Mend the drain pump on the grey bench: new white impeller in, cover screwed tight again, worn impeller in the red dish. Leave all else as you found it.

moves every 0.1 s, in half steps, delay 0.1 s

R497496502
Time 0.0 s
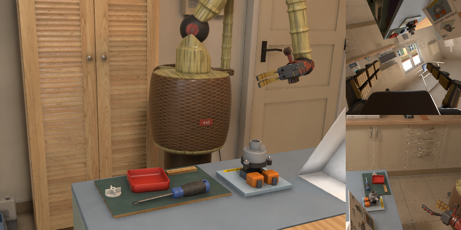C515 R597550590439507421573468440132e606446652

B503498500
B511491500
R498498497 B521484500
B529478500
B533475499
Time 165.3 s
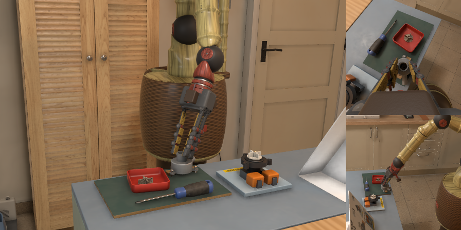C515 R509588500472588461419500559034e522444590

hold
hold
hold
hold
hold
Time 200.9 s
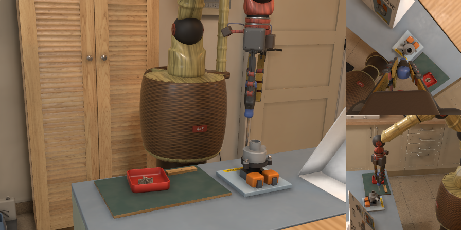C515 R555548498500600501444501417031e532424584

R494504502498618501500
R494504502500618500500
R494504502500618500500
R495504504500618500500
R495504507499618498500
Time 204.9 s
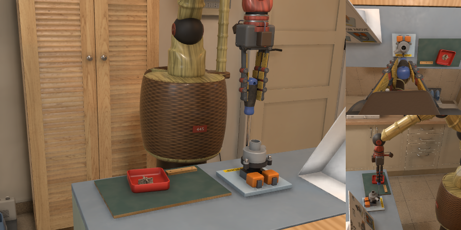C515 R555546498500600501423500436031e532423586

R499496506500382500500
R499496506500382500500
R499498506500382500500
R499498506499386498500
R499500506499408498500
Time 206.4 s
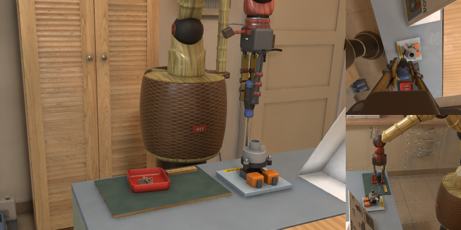C515 R555548499499600501506501400031e533424585

R496504498499618498500
R496504498499618498500
R496504501499618498500
R494504502500618500500
R494504502500618500500
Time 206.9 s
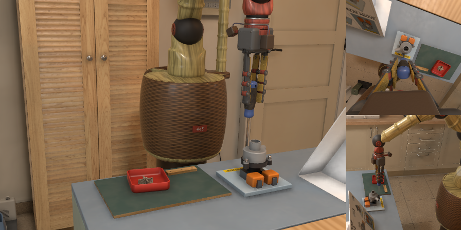C515 R555548498500600500414500449031e532424584

R495504504500618500500
R495504504500618500500
R494504505499618498500
R495504507499618498500
R497504505500618500500
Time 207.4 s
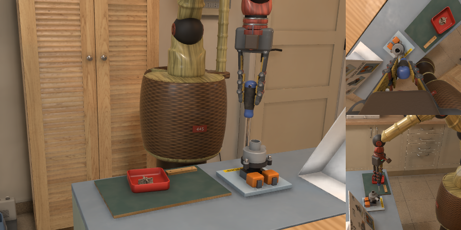C515 R554548498500600500415500553031e532424585

R498504504500618500500
R499504506499618498500
R498504507499618498500
R498504507499618498500
R499504506500618500500
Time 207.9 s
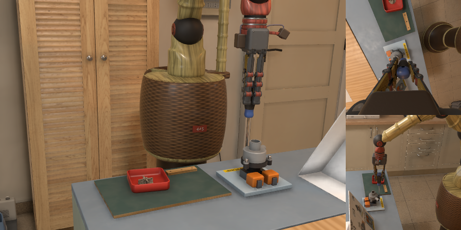C515 R554548499500600500508500600031e532424586

R501504504500618500500
R501504504500614500500
R501504504498586501500
R498504504500552500500
R498504504499526498500
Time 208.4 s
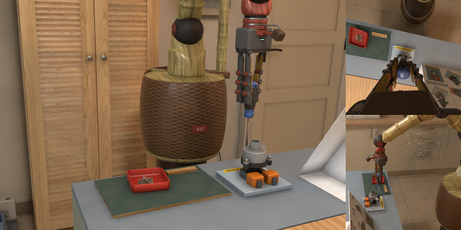C515 R554548500499600500584501554031e532424586

hold
R498504504500502500500
hold
R497502502
R497496502
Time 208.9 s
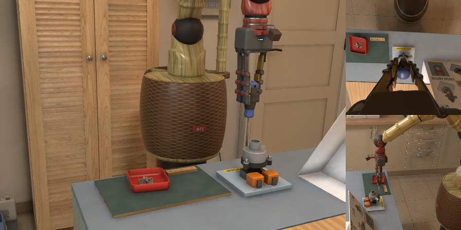C515 R554548499500600500588501548031e532424586

R497490502500496500500
R497486502500478500500
R497484502500452500500
R496488501500420500500
R497494500499396498500
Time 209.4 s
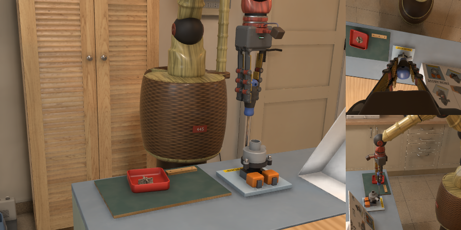C515 R554546500499600500573500569030e532423587

R496498498499386498500
R496498498500384500500
R496496498500384500500
R499496498500384500500
R499496498499382498500
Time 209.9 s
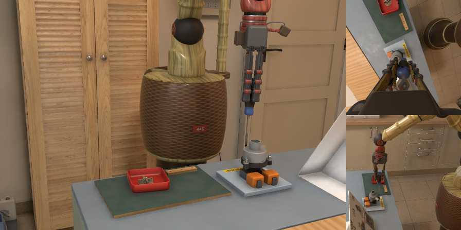C515 R554546499500600500484500599031e531423587

R500496500500382500500
R500496500500384500500
R502496499500384500500
R502496499502382499500
R501496502500382500500
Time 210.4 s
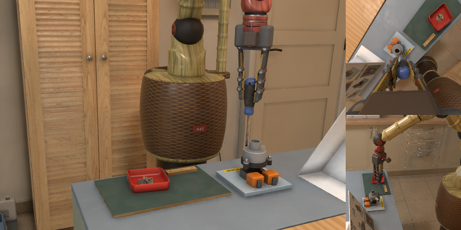C515 R554546498500600500402500520031e532424586

R500498503499382498500
R501496504499382498500
R501496504500384500500
R501496504500384500500
R501498504500382500500
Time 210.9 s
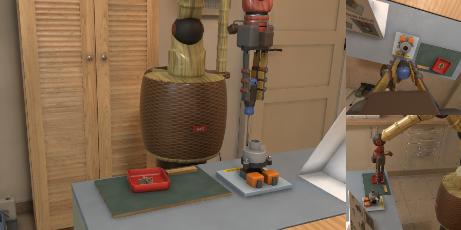C515 R555546498500600500439500421031e532424586

R501496504500382500500
R499496506500382500500
R499498506499388498500
R498502504499408498500
R497502502500432500500
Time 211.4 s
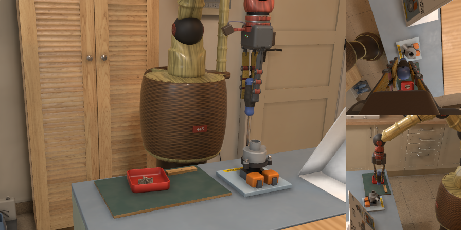C515 R555547499500600500540500408031e532423586

R497504502500462500500
R497506502500490500500
R498506501499512498500
R500504503499528498500
R500506500499544498500
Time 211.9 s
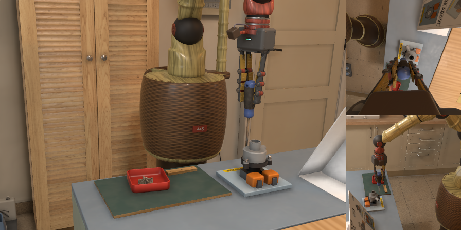C515 R555548499499600500555501417031e533424586

R500504500500558497500
R499504498500584497500
R499504498499606498500
R499504498499616498500
R499504498499618498500
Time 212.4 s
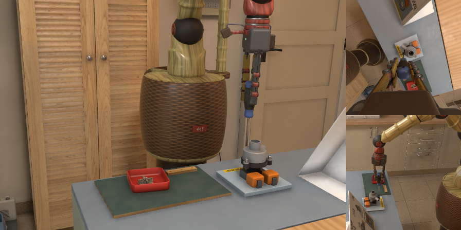C515 R555548499499600501485501401031e532425585

R496504498499618498500
R494504499500618500500
R496504501500618500500
R494504502499618498500
R495504504499618498500
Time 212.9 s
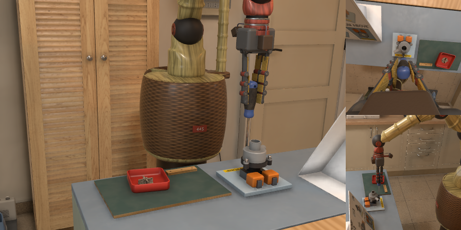C515 R555548498500600501405500469031e532425585

R495504504499618498500
R495504504500618500500
R495504504500618500500
R497504505499618498500
R497504505499618498500
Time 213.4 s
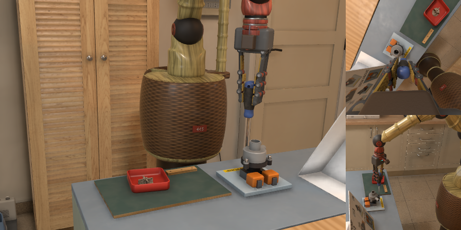C515 R554548498499600500429499570031e532424585

R498504507499618498500
R499504506499618498500
R499504506499618498500
R501504504499618498500
R501504504500618500500
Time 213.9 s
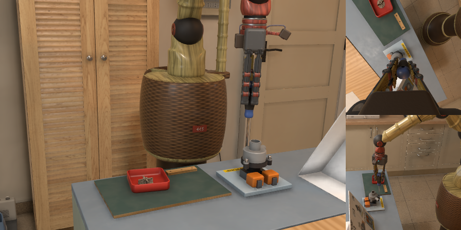C515 R554548499500600500529500596031e532424586

R501504504500614500500
R499504506500586500500
R498504504500552500500
R498504504500526500500
hold
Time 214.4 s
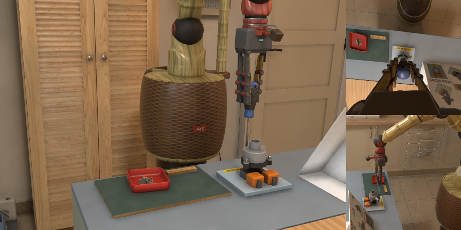C515 R554548499500600500586500551031e532424586

hold
R498496504
R498490504500496500500
R497484502500478500500
R496484501500452500500
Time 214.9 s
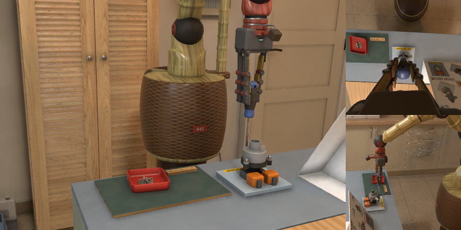C515 R554548500499600500586501551031e532423587

R496490501499420498500
R496494501500396497500
R496496498500386500500
R496496495500384500500
R498498497500384500500
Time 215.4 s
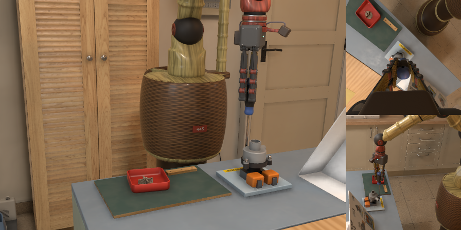C515 R554546499500600500517501598031e531423587

R497496500499382498500
R498496501499382498500
R500496500500384500500
R499498498500384500500
R500498497500382500500
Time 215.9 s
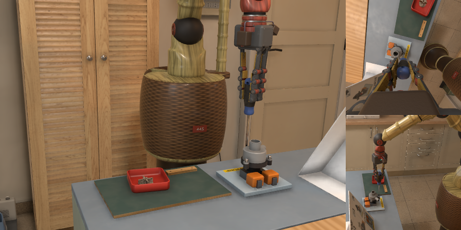C515 R554546498500600500420500560031e531424586

R502496499500382500500
R501494502500382500500
R502496503499384498500
R502496503499384498500
R501496504500382500500
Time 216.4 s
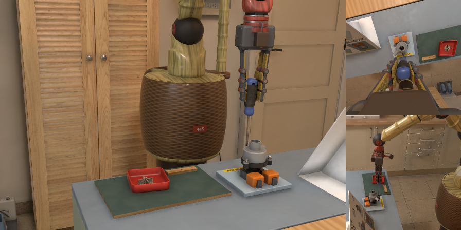C515 R555546498500600500411500455031e532424586

R501496504500382500500
R501496504500382500500
R499496506500382500500
R499498506499384498500
R499500506499388498500
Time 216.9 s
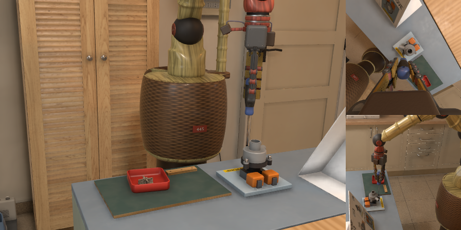C515 R555546499500600501501501400031e532424586

R498500504500406500500
R497502502500432500500
R497504502500464500500
R497506502500490500500
R498506501500512500500
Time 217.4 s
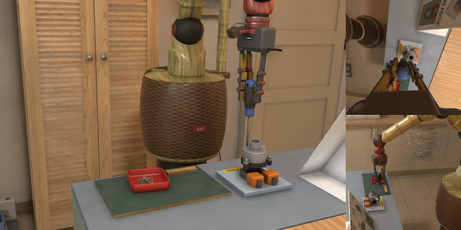C515 R555548499499600500560501420031e532424586

R500508503499528498500
R498508501499542498500
R500506500500556497500
R499506498502580499500
R499506498500602500500
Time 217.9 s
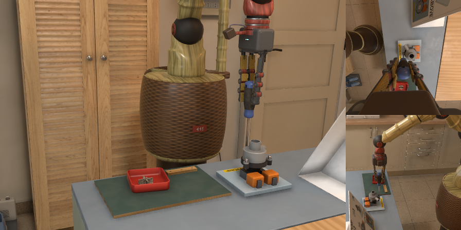C515 R555548499499600501527501404031e533425585

R497506500499614498500
R497506500497616500500
R496506501497616500500
R496506501499616498500
R494506502499616498500
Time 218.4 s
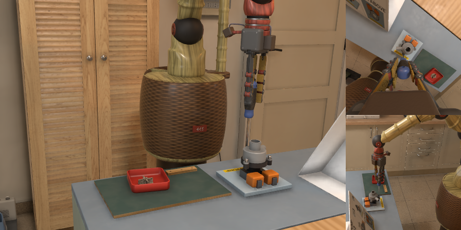C515 R555548498500600501431500428031e532425584

R494506502500616500500
R494506505500618500500
R494506505500614500500
R495506507500588500500
R495506504500556500500
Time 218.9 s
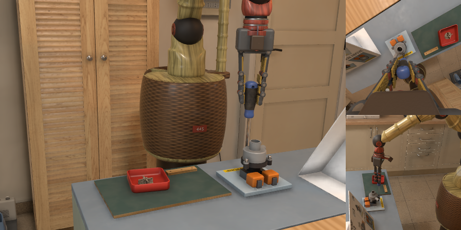C515 R554548498500600500402500520032e532425585

R495504504500528500500
R497504502500512500500
hold
hold
R498490501502498499500
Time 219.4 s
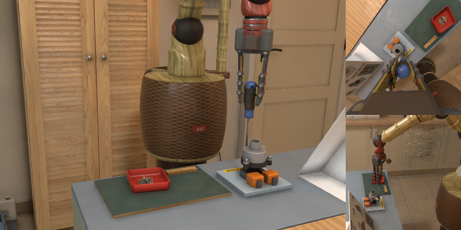C515 R554549498500600500406500535032e532425585

R500476500502486499500
R502466499500460500500
R504470502499436498500
R507474502499416498500
R510474500500400500500
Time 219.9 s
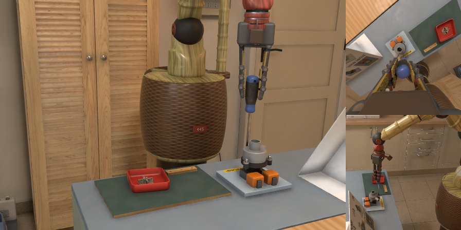C515 R555544498501600500400501499032e532423587

R514476499500392500500
R520482502500388500500
R522486503500388500500
R524490504500388500500
R525492503499388498500
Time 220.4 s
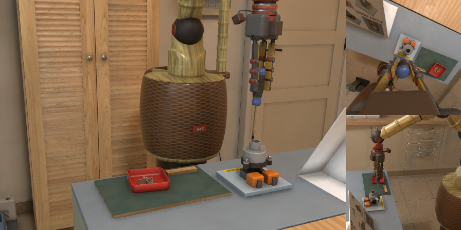C515 R560539497500600501449500414032e534423587

R526492500499386498500
R519494495499386498500
R514498489499388498500
R511500481499388498500
R507502479500388500500
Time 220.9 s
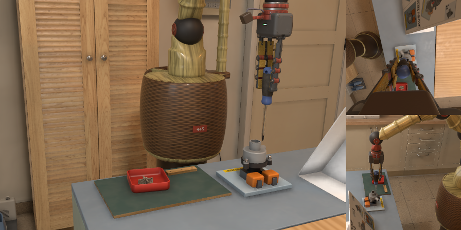C515 R567539496500600500551500414032e537425585

R505504481500392500500
R505504483499400498500
R503506488499416498500
R499506493499434498500
R498506497500452500500
